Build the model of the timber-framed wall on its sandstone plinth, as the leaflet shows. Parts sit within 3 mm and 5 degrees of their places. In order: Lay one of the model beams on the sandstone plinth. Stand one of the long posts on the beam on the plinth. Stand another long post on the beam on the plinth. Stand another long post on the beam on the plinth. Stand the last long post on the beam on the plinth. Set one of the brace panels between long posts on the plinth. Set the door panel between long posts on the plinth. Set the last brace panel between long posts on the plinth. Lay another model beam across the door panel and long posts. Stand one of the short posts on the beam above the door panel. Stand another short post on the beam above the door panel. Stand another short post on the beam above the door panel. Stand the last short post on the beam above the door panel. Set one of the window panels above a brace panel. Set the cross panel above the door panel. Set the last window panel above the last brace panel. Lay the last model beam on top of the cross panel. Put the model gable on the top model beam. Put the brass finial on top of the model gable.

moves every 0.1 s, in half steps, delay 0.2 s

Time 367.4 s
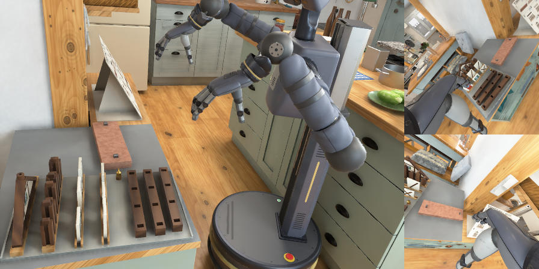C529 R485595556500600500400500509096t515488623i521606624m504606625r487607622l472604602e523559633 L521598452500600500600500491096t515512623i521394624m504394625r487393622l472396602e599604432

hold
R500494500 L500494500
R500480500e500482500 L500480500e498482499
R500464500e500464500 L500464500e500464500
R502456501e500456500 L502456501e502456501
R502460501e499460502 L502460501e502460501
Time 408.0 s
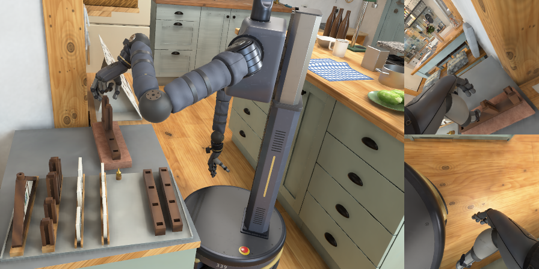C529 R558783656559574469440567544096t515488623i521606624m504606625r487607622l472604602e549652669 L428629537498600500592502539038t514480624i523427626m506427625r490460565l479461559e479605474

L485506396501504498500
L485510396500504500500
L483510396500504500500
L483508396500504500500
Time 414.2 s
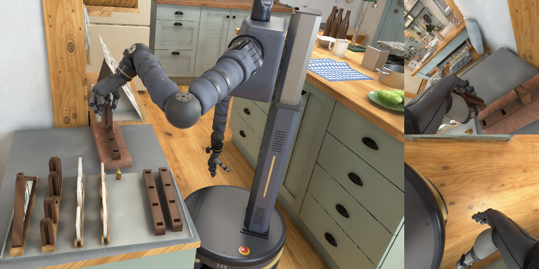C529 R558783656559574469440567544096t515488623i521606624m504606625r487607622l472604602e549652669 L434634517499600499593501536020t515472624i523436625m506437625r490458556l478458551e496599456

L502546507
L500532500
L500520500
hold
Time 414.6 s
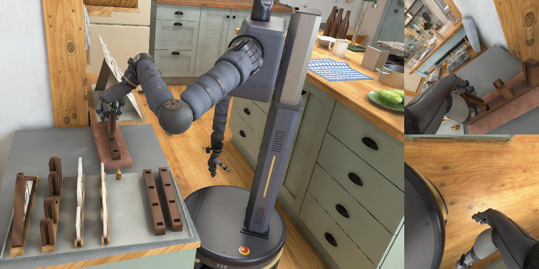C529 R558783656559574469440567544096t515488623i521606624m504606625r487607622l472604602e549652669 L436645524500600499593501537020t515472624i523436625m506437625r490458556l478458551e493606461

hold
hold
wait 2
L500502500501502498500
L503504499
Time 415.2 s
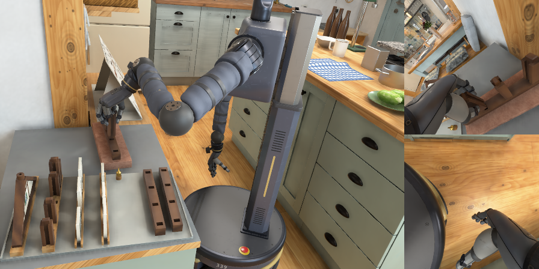C529 R558783656559574469440567544096t515488623i521606624m504606625r487607622l472604602e549652669 L436647524500600499593501537020t515472624i523436625m506437625r490458556l478458551e493607461

L503506499499504497500
L500508500
L500510500
L500510500t501476491m500511495r500499500
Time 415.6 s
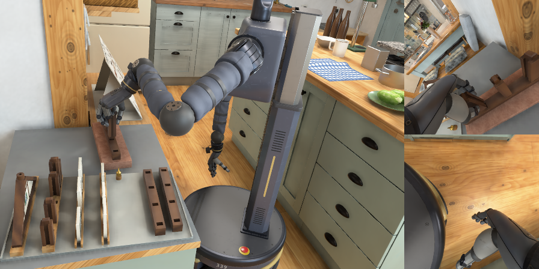C529 R558783656559574469440567544096t515488623i521606624m504606625r487607622l472604602e549652669 L436648524501600499594499535020t515472624i523436625m506437625r490458556l478458551e494607460

L502510501
L502512501
L503512499
L501512498
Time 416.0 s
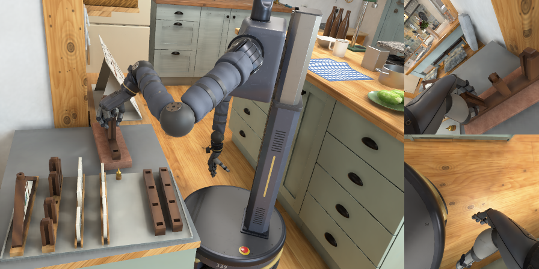C529 R558783656559574469440567544096t515488623i521606624m504606625r487607622l472604602e549652669 L436651524501600499594499535020t515472624i523436625m507436625r490457556l478458551e494607460

L500508500
hold
hold
Lt501482495i499509497m499509497
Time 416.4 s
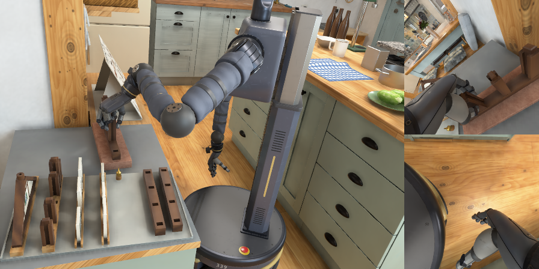C529 R558783656559574469440567544096t515488623i521606624m504606625r487607622l472604602e549652669 L436652524501600499594499535020t515472624i523436625m507436625r490457556l478458551e495608460

Lt500494499i500503499m500503499
Lt500501500i500499500m500499500
Lt500502500i500498500m500498500
L502500501t500503500i500497500m500497500
Lt500503500i500496500m500496500
L500498500t500506500i500493500m500493500r500502503l501502503
Lt500504500r500501503l501503504
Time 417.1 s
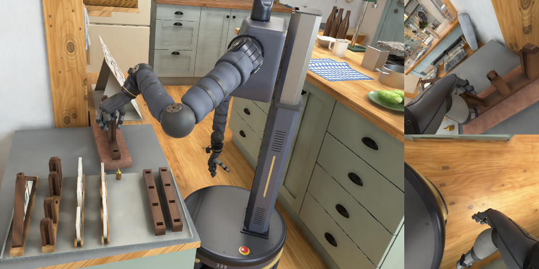C529 R558783656559574469440567544096t515488623i521606624m504606625r487607622l472604602e549652669 L436653524501600499594499535026t515475624i523434625m507434625r490457556l478458551e495608460

Lr500502506l500501504
L500496500l500501502
L500482500l500500502
L500462500r500500502e493482497
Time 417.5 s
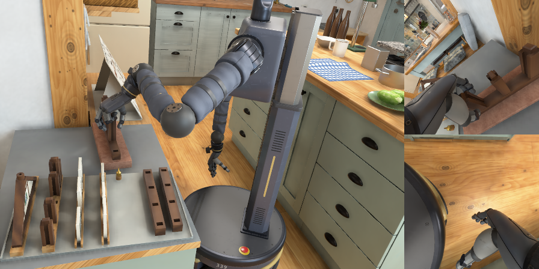C529 R558783656559574469440567544096t515488623i521606624m504606625r487607622l472604602e549652669 L436652524501600499594499535037t514479624i524427625m507427625r490459560l478460554e495608460

L500436500r500500502l501500502e488474498
L499416497r500500502
L496412488r500500502l501500502
L489422472r500500502l500500502
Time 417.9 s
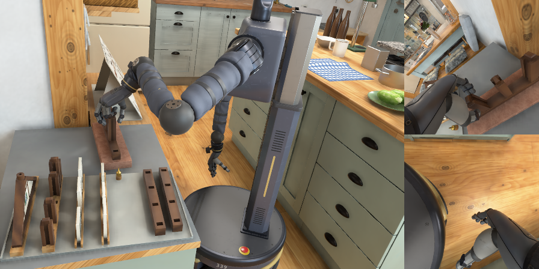C529 R558783656559574469440567544096t515488623i521606624m504606625r487607622l472604602e549652669 L436642524501600499594499535038t514480624i524427625m507427625r490459564l478460557e492604460

L475452446502502501500
L465480423
L461502409500504500500
L459512404500504500500
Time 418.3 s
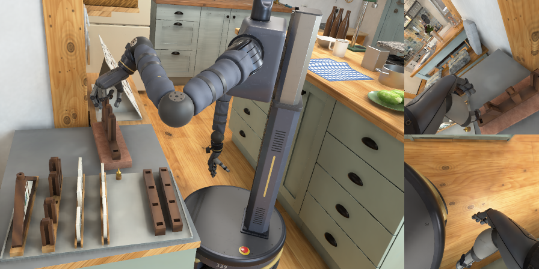C529 R558783656559574469440567544096t515488623i521606624m504606625r487607622l472604602e549652669 L433629518501600499594499534038t514480624i524427625m507427625r490459566l478461559e494598457

L457516403500504500500
L455516402502504501500
L455516402501504503500
L457516403
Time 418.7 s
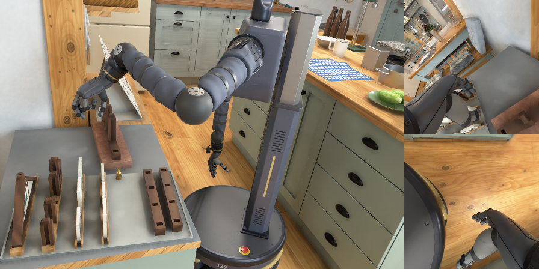C529 R558783656559574469440567544096t515488623i521606624m504606625r487607622l472604602e549652669 L425631498501600500595499532038t514480624i524427625m507427625r490459566l478461559e505591449

L457514403499504502500
L456516405
L463522416499504502500
L469528433
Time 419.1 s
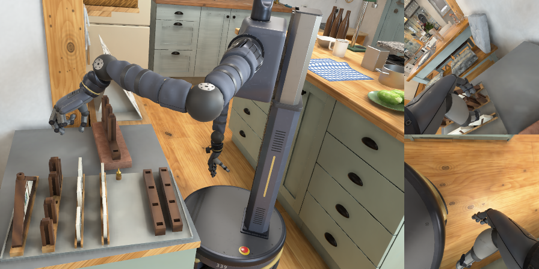C529 R558783656559574469440567544096t515488623i521606624m504606625r487607622l472604602e549652669 L415634477501600500596499529038t514480624i524427625m507427625r490459566l478461559e510587446

L481532459
L492534482500500500500
L500528496
L500518500
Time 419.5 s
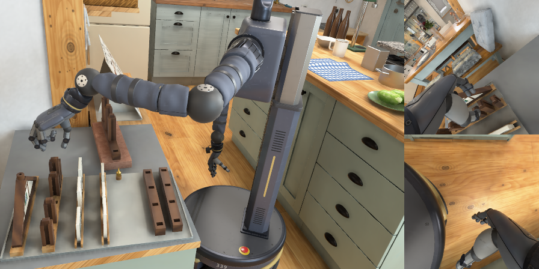C529 R558783656559574469440567544096t515488623i521606624m504606625r487607622l472604602e549652669 L408640463500600500596500527038t514480624i524427625m507427625r490459566l478461559e510588447

L499508502
hold
hold
L502500501
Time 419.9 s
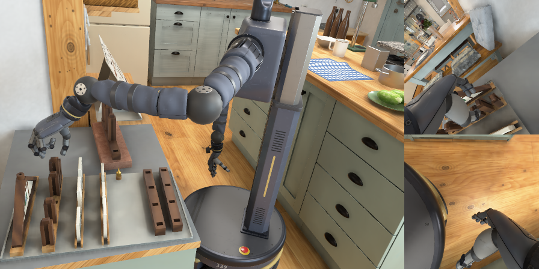C529 R558783656559574469440567544096t515488623i521606624m504606625r487607622l472604602e549652669 L408644462500600500596500527038t514480624i524427625m507427625r490459566l478461559e509589447

hold
hold
hold
L501514503500502500500
L501530503
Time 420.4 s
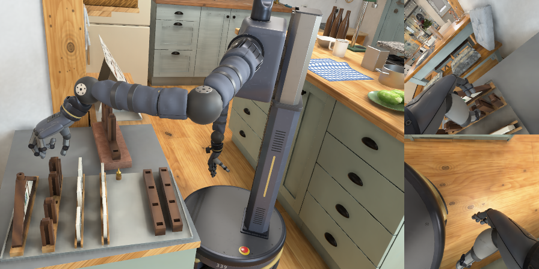C529 R558783656559574469440567544096t515488623i521606624m504606625r487607622l472604602e549652669 L408644462500600500596500527038t514480624i524427625m507427625r490459566l478461559e509589447

L501546503500502500500
L500552500
L500552500
L500544500t501497500i500503500m500504500
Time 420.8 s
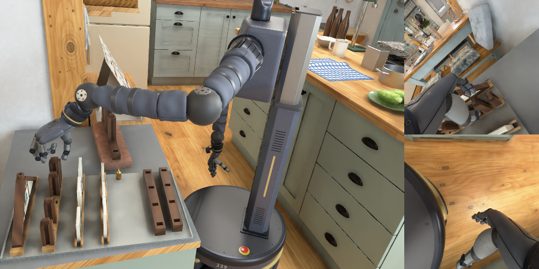C529 R558783656559574469440567544096t515488623i521606624m504606625r487607622l472604602e549652669 L408650463500600500597500526038t514480624i524427625m507427625r490459566l478461559e509591447

L502534501t501489500i500511500m500512500e495504502
L502524501i500511500
L500510500t500498500i500501500m500502499
Lt501490497i499503498m499503497r500500498l501500499
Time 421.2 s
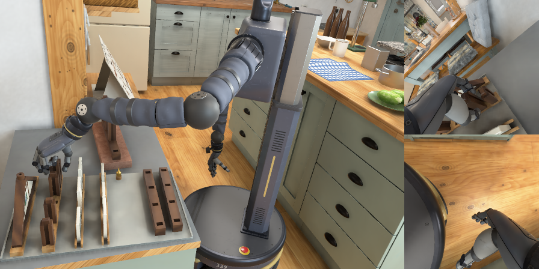C529 R558783656559574469440567544096t515488623i521606624m504606625r487607622l472604602e549652669 L409660463500600500597499526029t515476624i524431625m507431626r490459566l478461559e508593448

Lt502480494i499507497m499508496r500500497l501500497
Lt502477492i499511497m499511496r500500497
Lr500500497l501500497
Lt502478493i498512497m500512496r500500497
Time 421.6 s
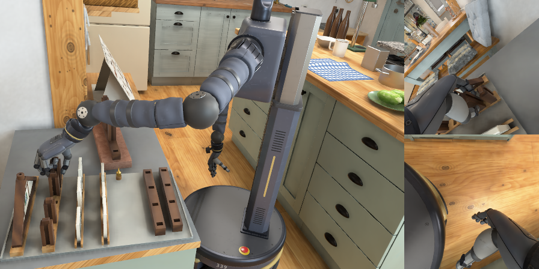C529 R558783656559574469440567544096t515488623i521606624m504606625r487607622l472604602e549652669 L409661463500600500597500526021t516471624i523434625m506435624r490459564l479461558e508593448

L500496500r500500497l500499498
L500480500r500500497l500500498
L500460500
L500432500r500499497l500499498
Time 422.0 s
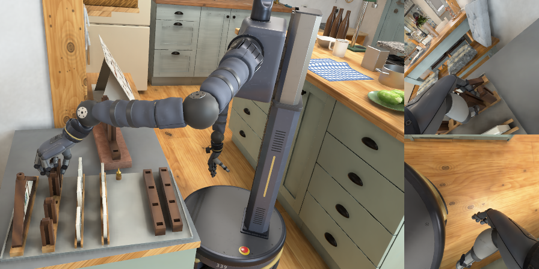C529 R558783656559574469440567544096t515488623i521606624m504606625r487607622l472604602e549652669 L409661463500600500597500526020t516470624i523435625m506435625r490460561l479460555e508593448

L503412503
L512400513
L523404530500498500500t501478492r500499499l500499499
L541424551498496499500
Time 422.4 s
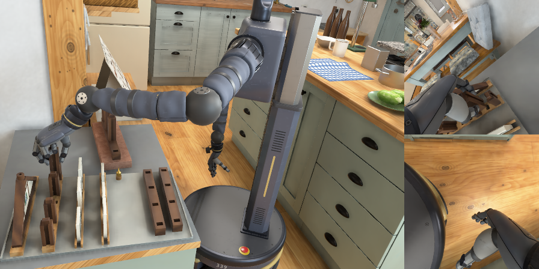C529 R558783656559574469440567544096t515488623i521606624m504606625r487607622l472604602e549652669 L409648463500600500597500526020t516471624i523435625m506435625r490459558l478459552e510589447

L556450568498494499500
L564476579500494500500r499499499
L567496585501494498500
L569506585501494498500
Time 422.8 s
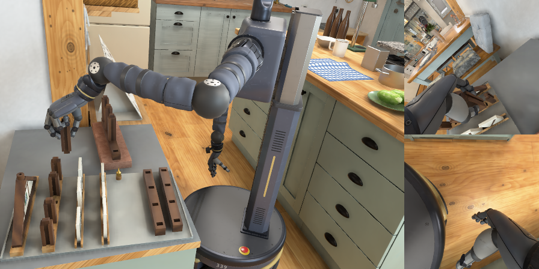C529 R558783656559574469440567544096t515488623i521606624m504606625r487607622l472604602e549652669 L417632473500600499596500528020t515471624i523435625m506435625r490458557l478458551e514583445

L569508585501494498500
L569514585501494498500
L564522581500494500500
L551542564500494500500
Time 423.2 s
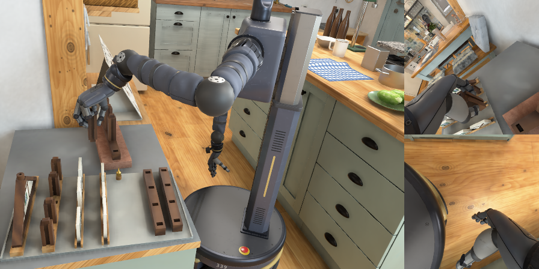C529 R558783656559574469440567544096t515488623i521606624m504606625r487607622l472604602e549652669 L431632491500600499594500533020t515470624i523435625m506435625r489457556l478458551e515582444

L536558546
L520558527
L507546509499500497500
L502530501
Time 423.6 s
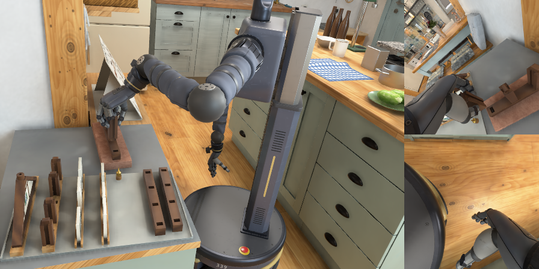C529 R558783656559574469440567544096t515488623i521606624m504606625r487607622l472604602e549652669 L442640505500600499593501536020t515470624i523435625m506435625r489457556l478458551e511588446

L500520500
hold
hold
hold
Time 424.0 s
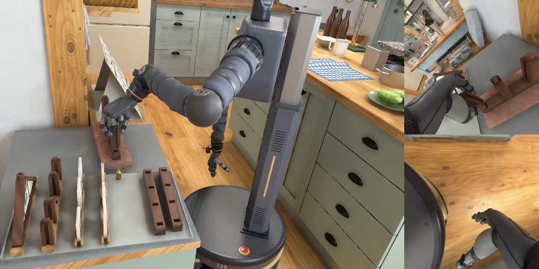C529 R558783656559574469440567544096t515488623i521606624m504606625r487607622l472604602e549652669 L443647506501600499593500537020t515470624i523435625m506435625r489457556l478458551e510591447

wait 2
L500502500500502500500
L500504500500506500500
L500506500500506500500
L500508500
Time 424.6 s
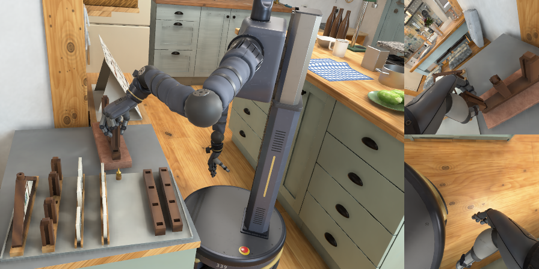C529 R558783656559574469440567544096t515488623i521606624m504606625r487607622l472604602e549652669 L443648506501600499594500535020t515470624i523435625m506435625r489457556l478458551e510591447

L500510500
L500512500
L502512501
L503510499
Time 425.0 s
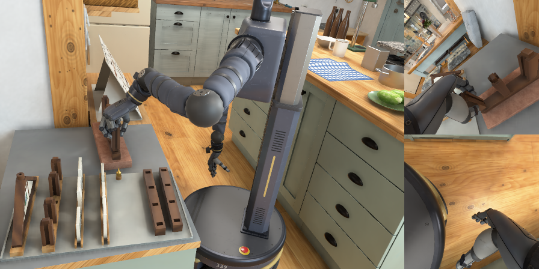C529 R558783656559574469440567544096t515488623i521606624m504606625r487607622l472604602e549652669 L443650506501600499594500533020t515470624i523435625m506435625r489457556l478458551e510591447

L503510499
L500510500
L500510500
hold
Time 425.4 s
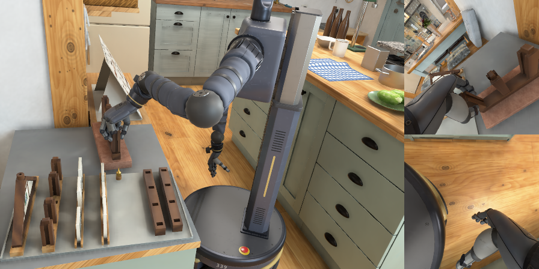C529 R558783656559574469440567544096t515488623i521606624m504606625r487607622l472604602e549652669 L444652506501600499594500534020t515470624i523435625m506435625r489457556l478458551e510592447

hold
L500502500t500489497i500506498m500506498
Lt500501500i500501500m500501500
Lt500501500i500498500m500499500
Lt500502500i499497500m500497500
Lt500503500i500496500m500496500
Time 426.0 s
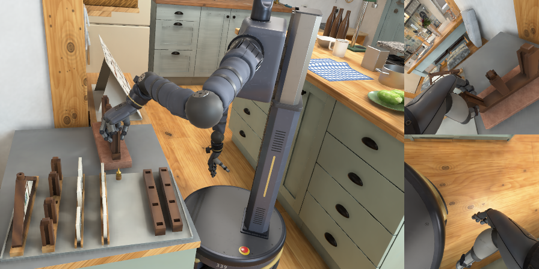C529 R558783656559574469440567544096t515488623i521606624m504606625r487607622l472604602e549652669 L443653506500600499594500534023t515473624i523434625m507435625r489457556l478458551e510592447

Lt500507500i500494500m500493500r500501502l500501501
L500498500t500506500i501496500r500501504l501502505
Ll500501503
L500496500i500499500r500501506l501502503
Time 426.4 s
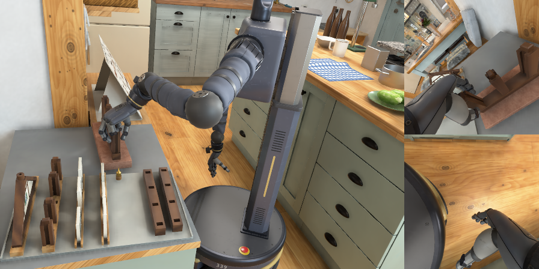C529 R558783656559574469440567544096t515488623i521606624m504606625r487607622l472604602e549652669 L444653506501600499594500534034t515477624i523428625m507428625r490458557l478459552e510592447

L500482500l501502503
L500464500r500501505
L500438500r500500502
L501418498r500500502l500500501
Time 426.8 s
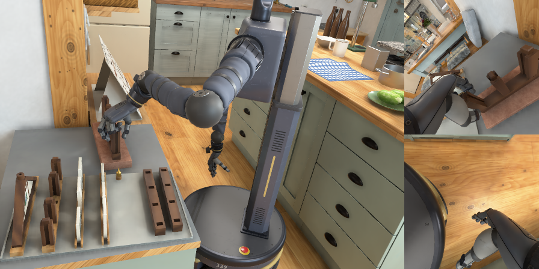C529 R558783656559574469440567544096t515488623i521606624m504606625r487607622l472604602e549652669 L444650506501600499594500533038t515480624i523427625m507426625r490460564l479462557e510592447

L495414490
L489426477498502499500t500498501i500502500m500504500l500499502
L478460456493504497500t500496501i500504500m500505500
L468494437491504497500t500496500m500505500
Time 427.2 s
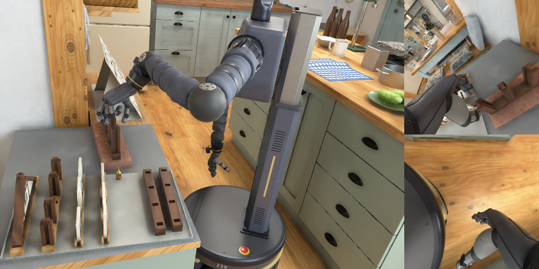C529 R558783656559574469440567544096t515488623i521606624m504606625r487607622l472604602e549652669 L443634504500600499594500533038t515480624i523427625m507426625r490460566l478462558e511587446

L461520421489504496500t500495500i500504500m500505500
L457532414487504495500t500495500i500504500
L455538409486504497500t500497499i500501500m500502499
L454538410486504497500t501485496i500507498m499508497r500500498l501500498
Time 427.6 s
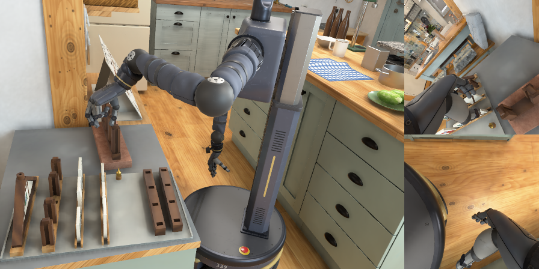C529 R558783656559574469440567544096t515488623i521606624m504606625r487607622l472604602e549652669 L436633490503600491595499530027t515474624i523432625m507433625r490460566l478461560e515582444

L462542420486504497500t500496499i500501500m500502499r500500499l501500500
L468544432490504498500t501489497i500505499m500505499r500500498l500500498
L479542458494502500500t500507502i500498501m500496502r500500501l500500501
L490540481496502500500
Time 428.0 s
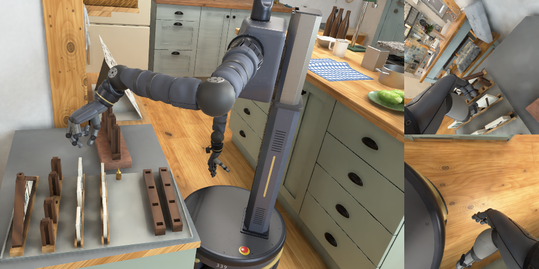C529 R558783656559574469440567544096t515488623i521606624m504606625r487607622l472604602e549652669 L427642472506598482596499527013t515465622i523436625m506438624r490460565l479461559e516582444

L497532497t499508502
L500520500
hold
hold
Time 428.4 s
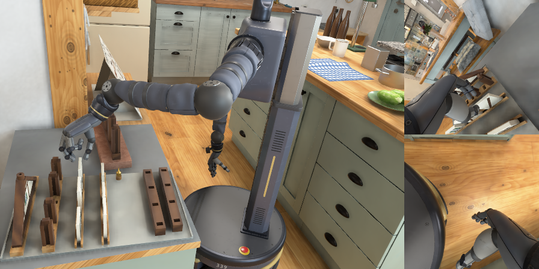C529 R558783656559574469440567544096t515488623i521606624m504606625r487607622l472604602e549652669 L425650467506598479596500526021t515471624i523435625m506435625r490460566l479461560e515584444

L500500500
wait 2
L500516500
L502530501
L500540500
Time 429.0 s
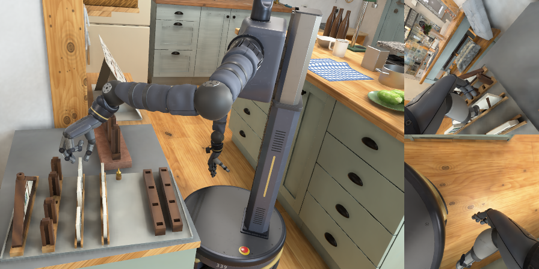C529 R558783656559574469440567544096t515488623i521606624m504606625r487607622l472604602e549652669 L425650467506598479596500526021t515471624i523435625m506435625r490460566l479461560e515584444

L499542502t500496500i500503500m500504500
L500536500500498500500t500495500i500504500m500505500
L500524500i500504500m500505500
L500512500t500496500i500504500m500505500
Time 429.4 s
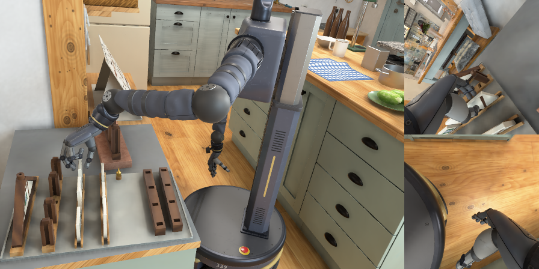C529 R558783656559574469440567544096t515488623i521606624m504606625r487607622l472604602e549652669 L425659467506598479596500527018t515469624i523436625m506437625r490460566l479461560e513588445

Lt500497500i500504500m500505500
Lt500497500i500505500m500505500
Lt500496500i500505500m500506500
Lt500501500i500505500m500501499
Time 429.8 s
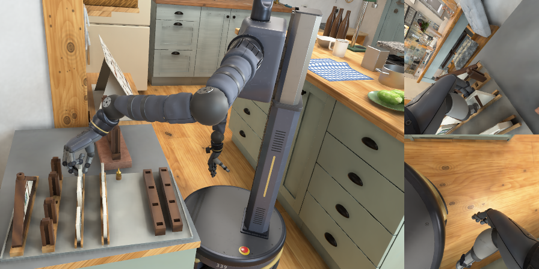C529 R558783656559574469440567544096t515488623i521606624m504606625r487607622l472604602e549652669 L425661467506598479596500527008t515465624i523441625m506443626r490460566l479461560e513589445

Li500505500
Lt500495498i500501499m500503498
Lt501488497i499502498m500506498r500500498l500500498
L500496500t501485496i499503498m500507498r500500497l501500497
